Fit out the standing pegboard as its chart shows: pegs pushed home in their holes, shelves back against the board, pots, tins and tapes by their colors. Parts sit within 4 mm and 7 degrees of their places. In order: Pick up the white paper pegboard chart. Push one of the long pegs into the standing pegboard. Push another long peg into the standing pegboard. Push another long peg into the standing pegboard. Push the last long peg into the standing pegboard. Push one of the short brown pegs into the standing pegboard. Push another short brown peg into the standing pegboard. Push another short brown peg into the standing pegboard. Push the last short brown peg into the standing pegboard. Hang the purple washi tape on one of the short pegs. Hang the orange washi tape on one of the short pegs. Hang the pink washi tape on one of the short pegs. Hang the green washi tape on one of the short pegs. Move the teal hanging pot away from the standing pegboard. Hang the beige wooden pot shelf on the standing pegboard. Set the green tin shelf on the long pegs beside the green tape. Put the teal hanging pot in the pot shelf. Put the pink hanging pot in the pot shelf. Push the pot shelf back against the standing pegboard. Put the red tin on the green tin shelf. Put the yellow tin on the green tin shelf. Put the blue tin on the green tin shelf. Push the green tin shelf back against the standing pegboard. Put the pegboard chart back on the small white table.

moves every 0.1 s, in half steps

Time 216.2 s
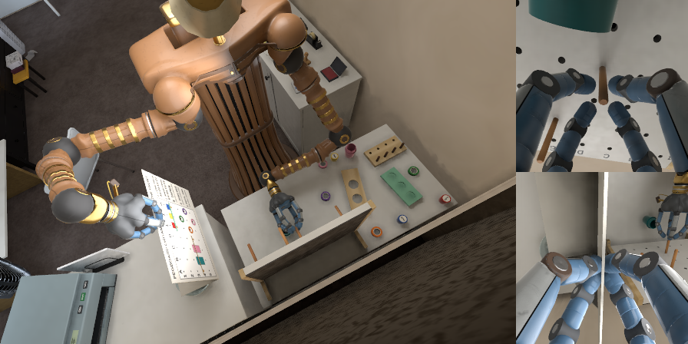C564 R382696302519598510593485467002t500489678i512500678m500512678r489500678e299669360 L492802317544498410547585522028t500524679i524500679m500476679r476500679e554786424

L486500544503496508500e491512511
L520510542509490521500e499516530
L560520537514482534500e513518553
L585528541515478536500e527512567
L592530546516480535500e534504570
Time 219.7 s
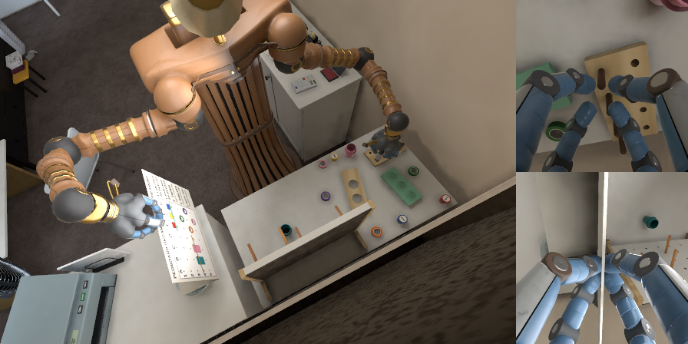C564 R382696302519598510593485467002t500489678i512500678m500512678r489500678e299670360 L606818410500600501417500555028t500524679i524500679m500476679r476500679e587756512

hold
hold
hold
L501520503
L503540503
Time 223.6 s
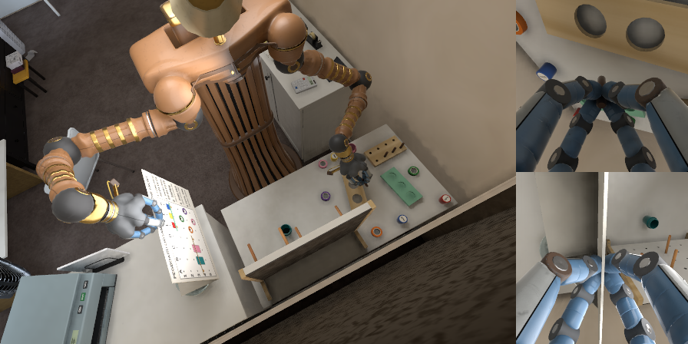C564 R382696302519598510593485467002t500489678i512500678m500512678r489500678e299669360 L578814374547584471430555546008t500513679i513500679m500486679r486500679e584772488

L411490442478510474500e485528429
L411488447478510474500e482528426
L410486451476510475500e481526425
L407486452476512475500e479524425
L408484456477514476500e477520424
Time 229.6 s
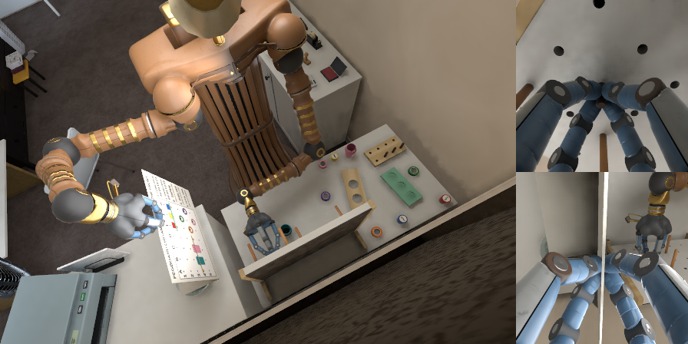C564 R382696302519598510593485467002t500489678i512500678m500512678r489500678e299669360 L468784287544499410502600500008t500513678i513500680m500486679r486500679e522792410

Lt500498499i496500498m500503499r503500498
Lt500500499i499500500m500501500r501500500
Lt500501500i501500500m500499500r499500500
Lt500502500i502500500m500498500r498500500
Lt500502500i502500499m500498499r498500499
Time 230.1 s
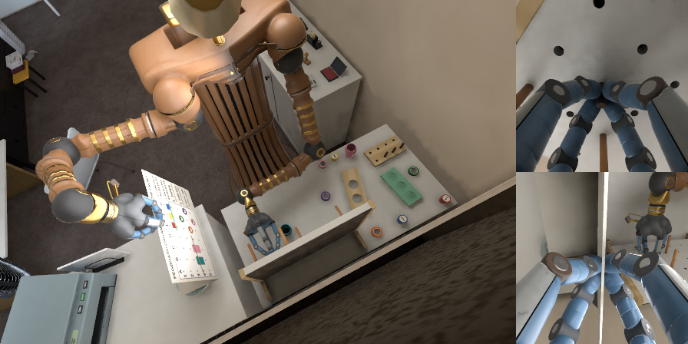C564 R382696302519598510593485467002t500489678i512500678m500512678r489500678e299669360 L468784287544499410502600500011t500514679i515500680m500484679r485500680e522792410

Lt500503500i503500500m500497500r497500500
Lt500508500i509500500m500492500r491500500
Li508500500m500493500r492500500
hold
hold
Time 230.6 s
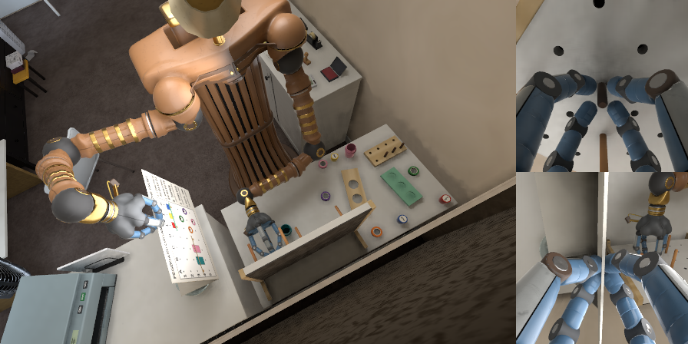C564 R382696302519598510593485467002t500489678i512500678m500512678r489500678e299669360 L468784287544499410502600500026t500523678i523500679m500477679r477500679e522792410

Lt500501500
hold
L497498514
L488498530
L481498546500498500500
L477500556502496501500
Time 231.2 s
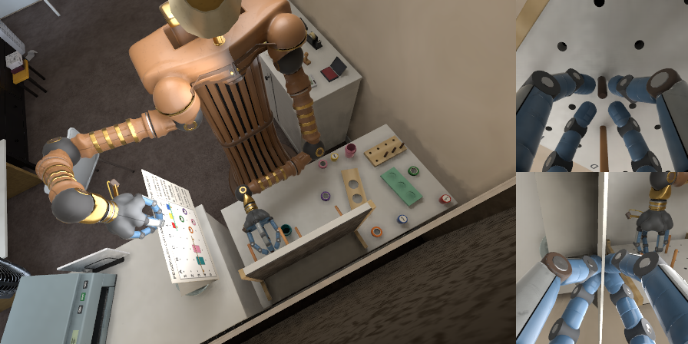C564 R382696302519598510593485467002t500489678i512500678m500512678r489500678e299669360 L465784293545499411502600500028t500524678i524500679m500476679r476500679e521794413

L490510563507492505500e485516522
L515526571512486507500e486522533
L540538572514482508500e491528548
L556546570514482508500e498532559
L567546564514482508500e504530564
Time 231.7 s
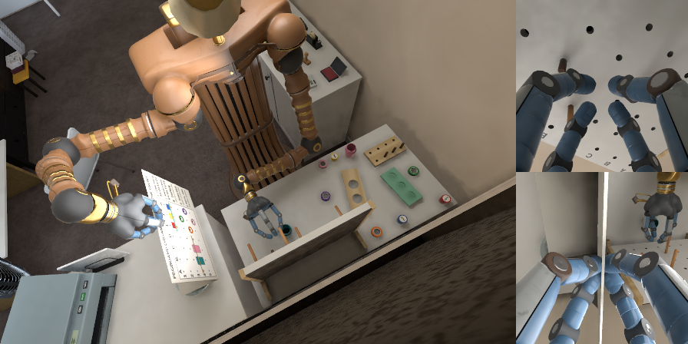C564 R382696302519598510593485467002t500489678i512500678m500512678r489500678e299669360 L471793311554512417496599511028t500524678i524500679m500476679r476500679e520802425

L573546560514482508500e508526566
L574542556513484510500e521514554
L573540553513486510500e532506543
L576536552514486508500e535502540
L579534551514486508500e537500541
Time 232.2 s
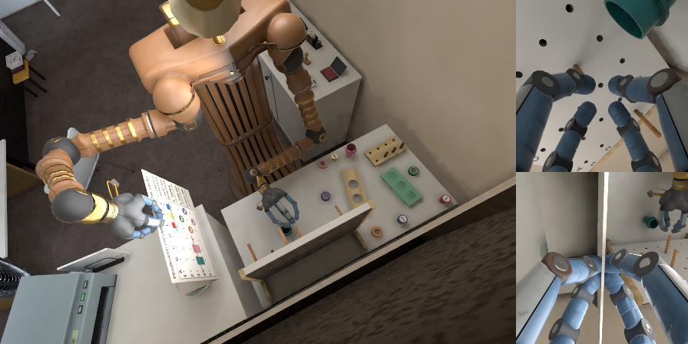C564 R382696302519598510593485467002t500489678i512500678m500512678r489500678e299669360 L491805326562526426486596523028t500524678i524500679m500476679r476500679e528805441

L580532552513486510500e541498538
L582532553515486510500e548494537
L586532554515486510500
L588528555514486512500
L592526555516488513500
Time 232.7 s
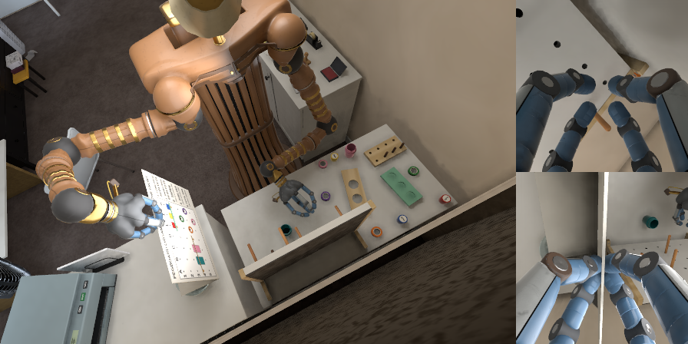C564 R382696302519598510593485467002t500489678i512500678m500512678r489500678e299669360 L513814340566541437474591532028t500524678i524500679m500476679r476500679e544802453

L592524555516488513500
L592522556516488515500
L592520556516488515500
L593516557516490515500t500501500
Rt499519487m491483489 L593512557516490515500
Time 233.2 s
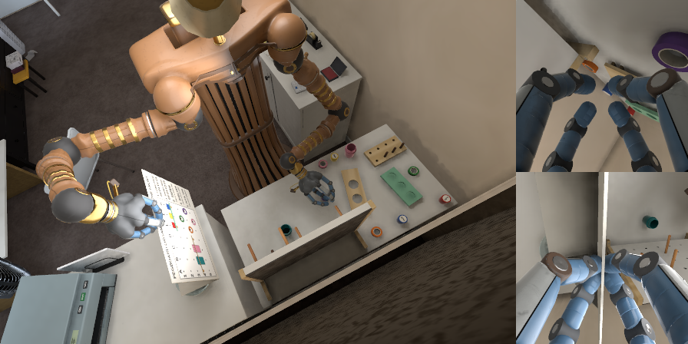C564 R382696302519598510593485467002t500489678i512500678m500512678r489500678e299669360 L538820355565557449460582541028t500524678i524500679m500476679r476500679e560795469

L593510559516490515500
L593508559515492517500
L591506558515492517500
L590502560515492517500
L590500560514492519500e529462566
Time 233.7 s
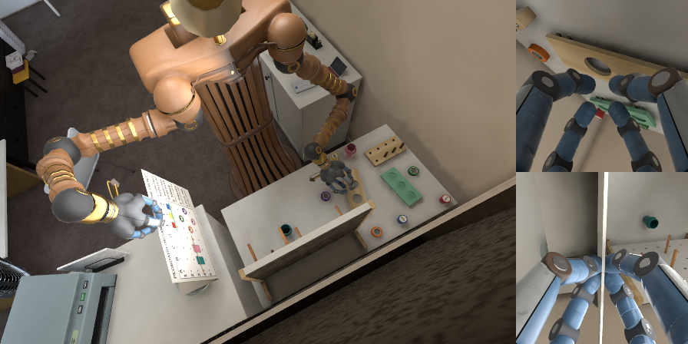C564 R382696302519598510593485467002t500490678i512500678m500512679r489500678e299670360 L562823371558572463446569548029t500525678i524500679m500476679r476500679e570786489

L590496560515494521500
L590494560515494521500
L590492565515494521500
L589488564514496523500
L586486565514496523500e519458549
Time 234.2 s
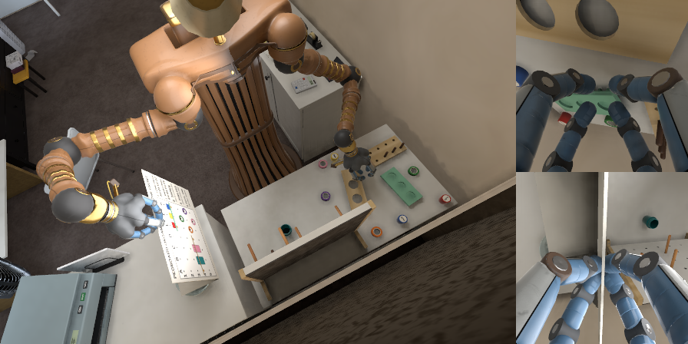C564 R382696302519598510593485467002t500490678i512500678m500512679r489500678e299670360 L586822388543587477431549554029t500525678i524500679m500476679r476500679e575776506

L587484568514496525500e520456541
L585482567515496528500e521456534
L584480569515496528500e523456524
L582480570516496530500e527454518
L577484570516496535500e529454508
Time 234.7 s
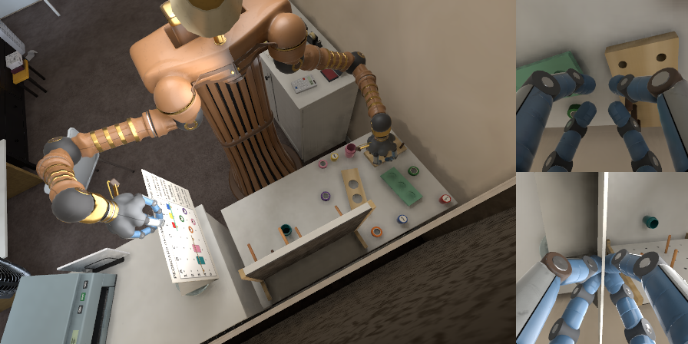C564 R382696302519598510593485467002t500490678i512500678m500512679r489500678e299670360 L609818407520598491420522556029t500525678i524500679m500476679r476500679e581763516

L557492556515496532500
L536502538513498527500
L516506519508500516500
L504502506
hold
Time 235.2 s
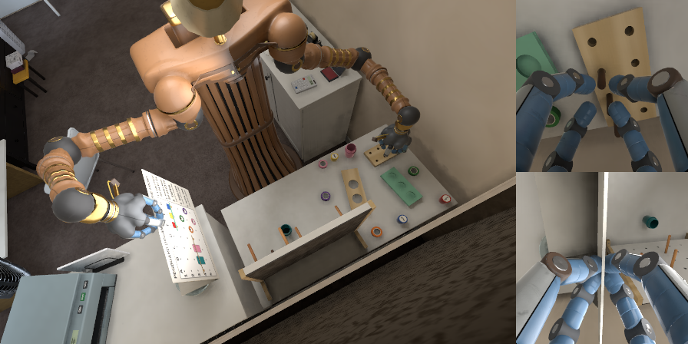C564 R383696302519598510593485467002t500490678i512500678m500512679r489500678e299670360 L617818416500600500417500556029t500525678i524500679m500476679r476500679e585758514

hold
hold
hold
L497500501
hold
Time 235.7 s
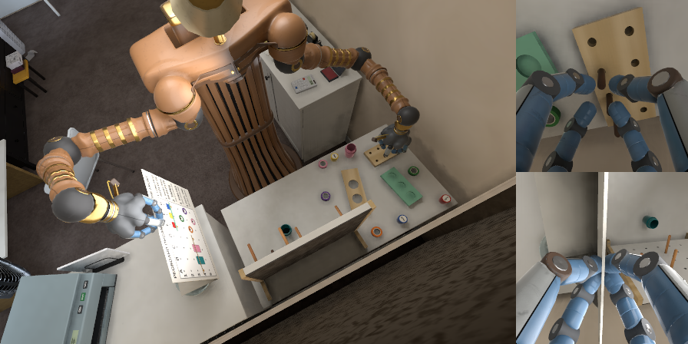C564 R382696302519598510593485467002t500490678i512500678m500512679r489500678e299670360 L617818416500600500417500556029t500525678i524500679m500476679r476500679e585758514

hold
hold
L502520501
L504542502
L501546503
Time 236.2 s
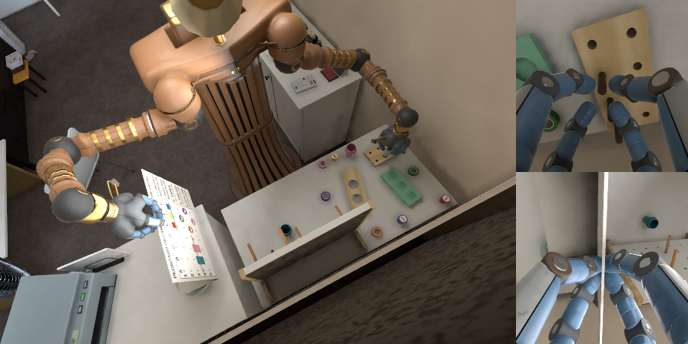C564 R382696302519598510593485467002t500490678i512500678m500512679r489500678e299670360 L617821416500600500417500556029t500525678i524500679m500476679r476500679e584760514

L499538502t500498500i496500499m500503500r504500499
L499522502t500496500i494500499m500505500r506500499
L499506502t500496500i494500500r506500500
Rt499518488m491482488r520507487 Lt500496500i495500500m500505500r505500500
Lt500496500i495500500m500505500r505500500
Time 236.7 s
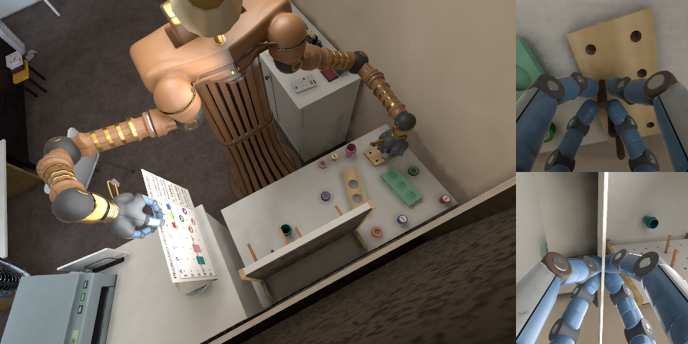C564 R382696302519598510593485467002t500490678i512500678m500512679r489500678e299670360 L617828416500600500417500556020t500520679i518500679m500481679r482500679e582762514

Lt500496501i494500500m500505500r505500500
Lt500496500i495500500m500506500r505500500
Lt500495500i494500500m500506500r506500500
Lt500494499i499500499m500506499r501500499
Lt500499499i496500498m500503498r503499498
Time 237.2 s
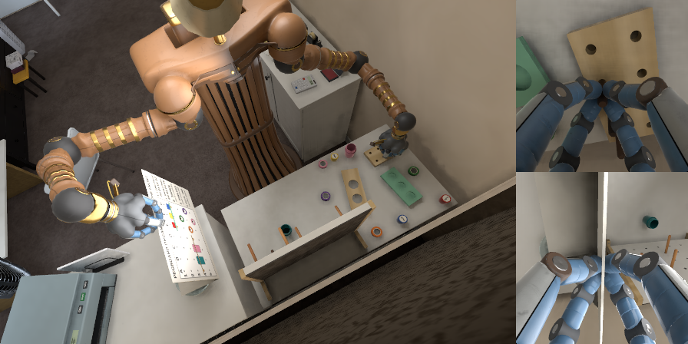C564 R382696302519598510593485467002t500490678i512500678m500512678r489500678e299670360 L617828416500600500417500556008t500514679i514500681m500486680r486501680e582762514

Lt500497497i491500495m500507495r508499495
Lm500508495r509500495
Lt500496498r509500496
Lr508500496
hold
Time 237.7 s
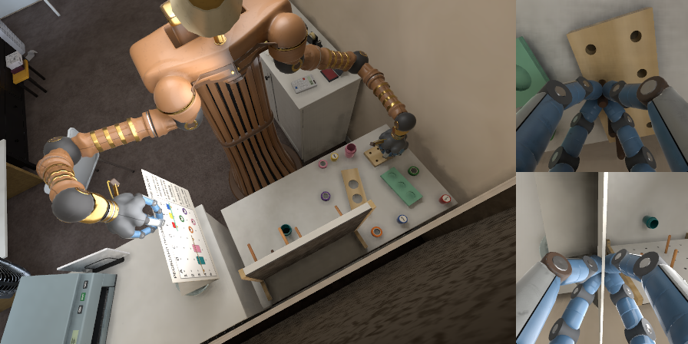C564 R382696302519598510593485467002t500490678i512500678m501512678r489500678e299670360 L617828416500600500417500556008t500515679i513500680m500487679r486501679e582762514

hold
hold
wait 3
L499496502
L499482502e508488501
L499466502
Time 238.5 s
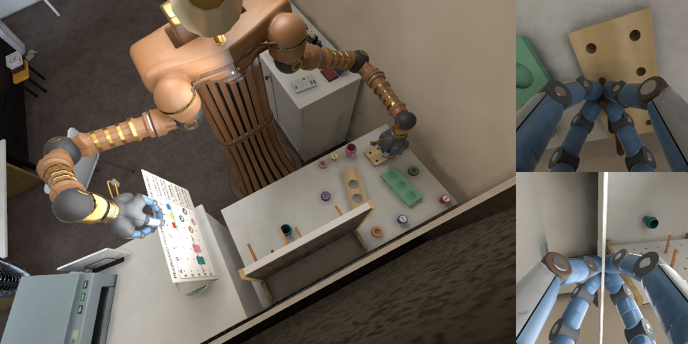C564 R383696302519598510593485467002t500490678i512500678m500512678r489500678e299670360 L617825416500600500417500556008t500515679i513500680m500487679r486501679e583761514

L499458502
L495456496
L480460475
L461470452
L445484434498500499500e518506449
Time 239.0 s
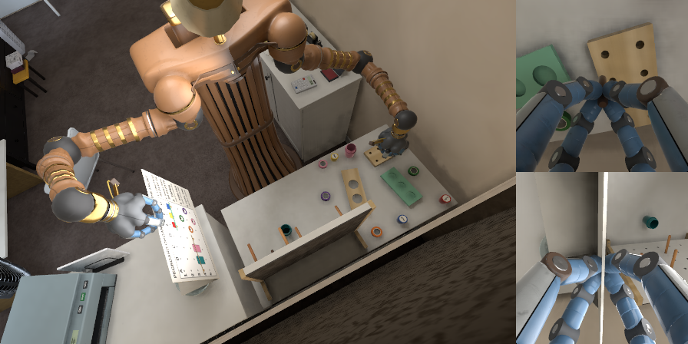C564 R382696302519598510593485467002t500490678i512500678m500512678r489500678e299670360 L611815408500600500417500556008t500515679i513500680m500487679r486501679e586759510

L435492426496502499500e526490452
L429498426491508494500e527480461
L425502431486512492500e513498468
L423504434484514491500e498520469
L420506435482516491500e491530468
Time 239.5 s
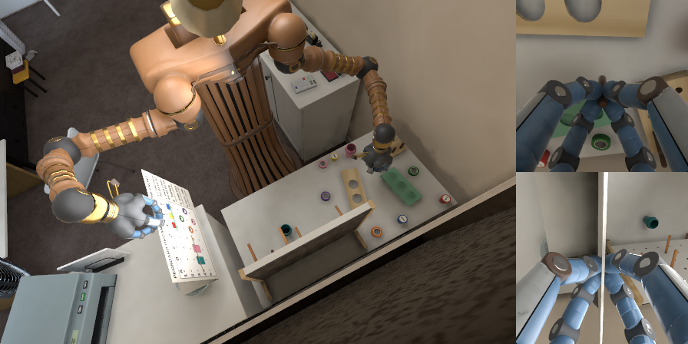C564 R382696302519598510593485467002t500490678i512500678m500512678r489500678e299670360 L591816388507599490423511563008t500515679i513500680m500487679r486501679e590759499

L418508437482516491500e489530468
L417508438482514491500e489530468
L416506442481516488500e488530467
L414508446481516488500e486530464
L411506447481516488500e485530462
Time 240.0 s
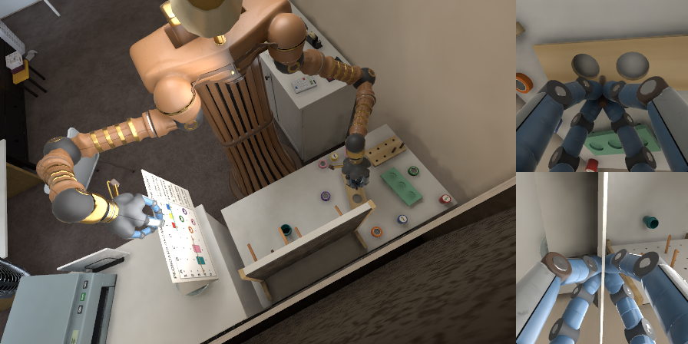C564 R382696302519598510593485467002t500490678i512500678m501512678r489500678e299670360 L568818370514595473435530570008t500515679i513500680m500487679r486501679e587767490

L411506449482516486500e484530459
L410506451480516485500e484528455
L409506452480516485500e478534454
L408506454481516484500e464546455
L408504456480516481500e464542451
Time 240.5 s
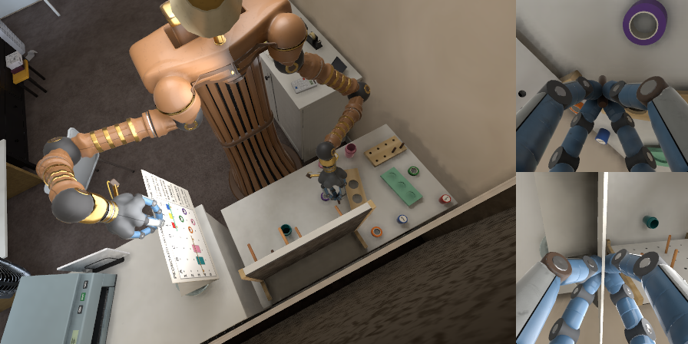C564 R382696302519598510593485467002t500490678i512500678m501512678r489500678e299669360 L543819356522586454452551571008t500515679i513500680m500487679r486501679e581776477

L407502458480514481500i492499496m500506497e471532445
L406500460480514481500e473528439
L405498462480514479500e471526434
L405496462479514477500
L405494462477514476500
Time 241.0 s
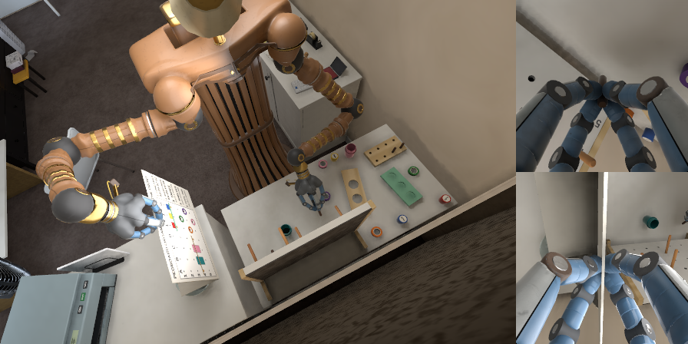C564 R382696302519598510593485467002t500490678i512500678m501512678r489500678e299669360 L517818343531570436473571565008t500514679i513500680m500487679r486501679e573784460

L404492461477514476500
L405488462478514474500e450522421
L408486461478512469500e447518418
L409482459477512467500e441516418
L412476456475512466500e433518425
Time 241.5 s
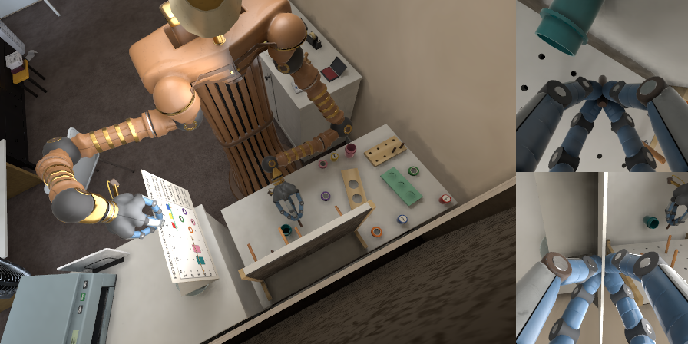C564 R382696302519598510593485467002t500490678i512500678m501512678r489500678e299669360 L492814331539546420503586551008t500514679i513500680m500487679r486501679e558791439

L421470451473510465500e418532456
L429466445473508461500e414534472
L448464436473506459500e436512455
L469462423473506459500
L493470422477504465500
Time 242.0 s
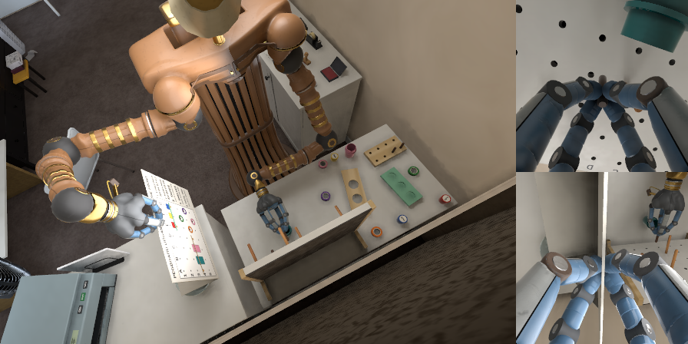C564 R382696302519598510593485467002t500490678i512500678m501512678r489500678e299669360 L477803312544510411537588529008t500514678i513500680m500487679r486501679e539795425

L511480431483504474500
L520488452489502485500
L518494471494502493500
L512498487497502497500
hold
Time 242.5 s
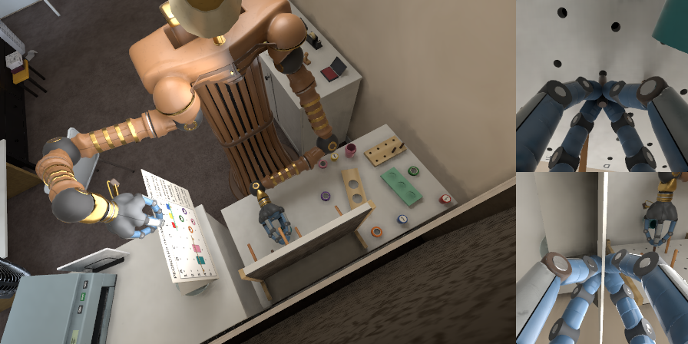C564 R382696302519598510593485467002t500490678i512500678m501512678r489500678e299669360 L479801302544499410547586522008t500514679i513500680m500487679r486501679e538791418

L504498502
hold
hold
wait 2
L502498505
hold
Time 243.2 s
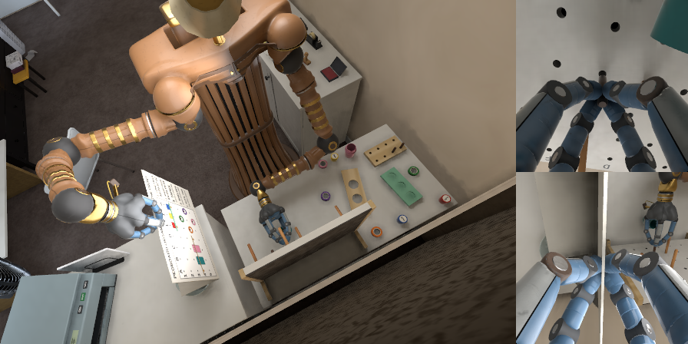C564 R382696302519598510593485467002t500490678i512500678m501512678r489500678e299669360 L480801302544499410547586522008t500514679i513500680m500487679r486501679e539791418

hold
hold
Rt499518488m491482489r520506487 L502498501
L502500496498500499500
L502502494496500498500
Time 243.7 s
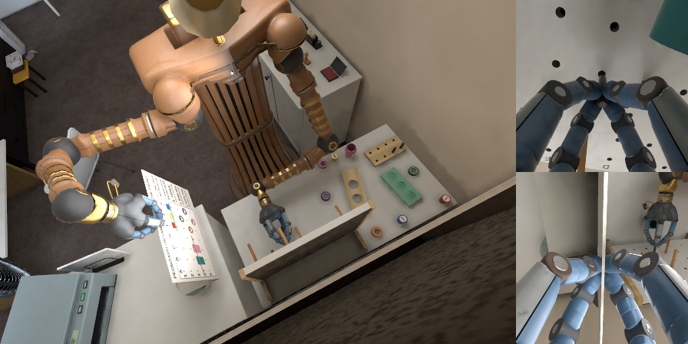C564 R382696302519598510593485467002t500490678i512500678m501512679r489500678e299669360 L480801302544499410547586522008t500514679i513500680m500487679r486501679e539791418

L505502493
L506500491i491499495r507499497e502492490
L506498491
L507498494
L507498494
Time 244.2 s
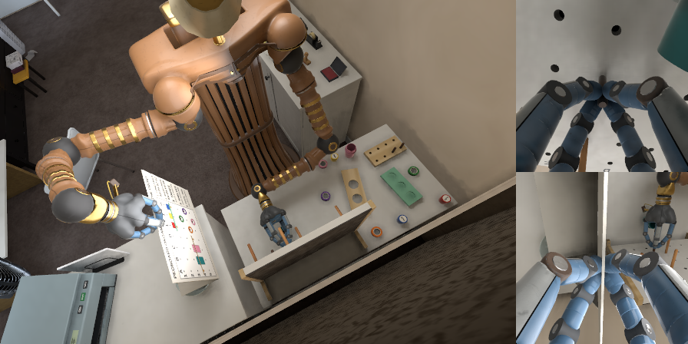C564 R382696302519598510593485467003t500490678i512500678m501512679r489500678e299669360 L481802299544497410547586521008t500514678i513500679m500487679r486500680e539790416

L507498492
L506498491
L505498493
L505498493
L505498493
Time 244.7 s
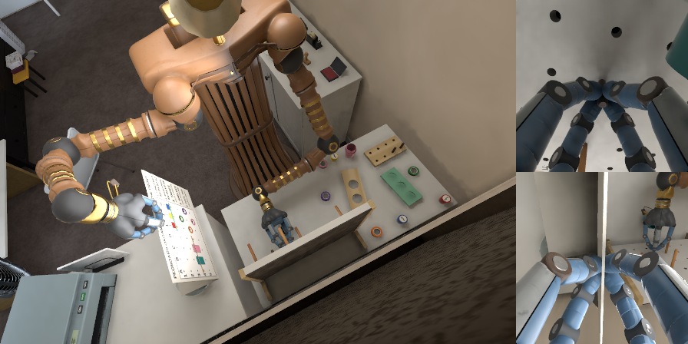C564 R382696302519598510593485467003t500490678i512500678m501512679r489500678e299669360 L483802296544497410547586521008t500514678i513500679m500487679r486500680e539789415

L505498493
L505498493
L505498493
hold
L505498498
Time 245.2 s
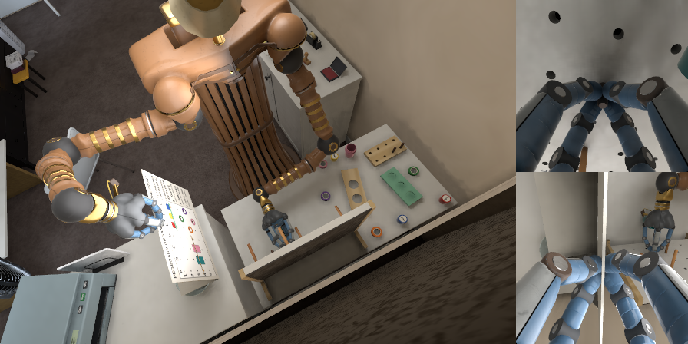C564 R382696302519598510593485467003t500490678i512500678m501512679r489500678e299669360 L483802295544497410547586521008t500514678i512500679m499487679r486500680e539789414

L501498503
Li493499496m500506497r508500495
hold
hold
hold
